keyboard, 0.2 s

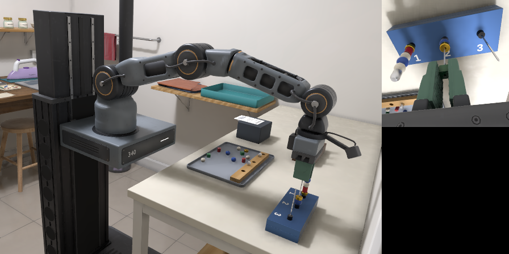R 309 346 729, -1 100 0, -54 0 -84, 12. Base. Camera 477, 3 32 95, 100 -8 0

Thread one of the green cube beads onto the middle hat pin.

> f4 x5
